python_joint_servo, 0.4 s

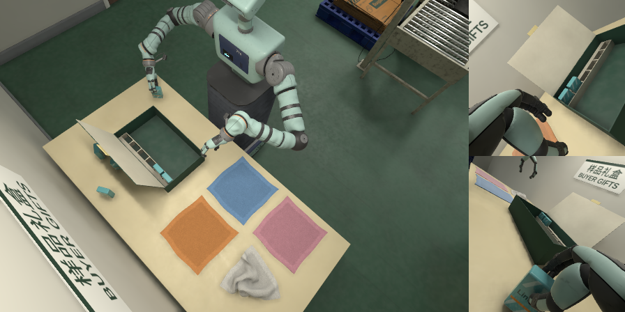R joints -1 58 -1 121 97 -57 -3, 401 -271 69, 9 30 -95, 75 61 26, 31, tips 13 18 104, 18 60 105, 4 61 105. L joints 37 63 -15 126 78 -92 65, 496 243 202, 17 -4 -99, -95 25 -17, 43, tips 13 -11 104, 18 -67 105, 3 -67 105. Torso joints 237. Base. Camera 832 601 1257, -34 -23 -91, -69 72 7
right.servo_j([-0.018, 1.013, -0.020, 2.112, 1.685, -1.001, -0.049])
right.gripper.move(0.031)
right.move_thumb(0.013, 0.018, 0.104)
right.move_index(0.018, 0.060, 0.105)
right.move_middle(0.004, 0.061, 0.105)
left.servo_j([0.645, 1.094, -0.267, 2.204, 1.359, -1.606, 1.126])
left.gripper.move(0.043)
left.move_thumb(0.013, -0.011, 0.104)
left.move_index(0.018, -0.067, 0.105)
left.move_middle(0.003, -0.067, 0.105)
torso.move(0.237)
base.move(0.000, 0.000, 0.000)

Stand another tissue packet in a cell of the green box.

right.gripper.move(0.021)
right.move_thumb(0.013, 0.021, 0.105)
right.move_index(0.018, 0.057, 0.105)
right.move_middle(0.004, 0.054, 0.105)
left.move_middle(0.003, -0.068, 0.106)
